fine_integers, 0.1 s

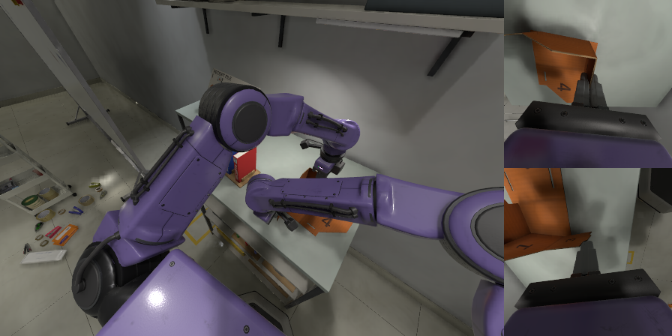R 397 129 860, 33 -8 -94, -94 9 -34, 0. L 581 36 915, 6 -2 -100, 97 -25 6, 6. Base. Camera 113 42 1396, 58 36 -73, 53 -85 0
39686,12891,85989,-19524,21611,-4263,0,58055,3623,91519,24373,18953,567,558,0,0,0

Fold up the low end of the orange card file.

41433,8432,85179,-19549,21658,-4211,0,58335,3655,90935,24216,18930,416,36,4,0,-3
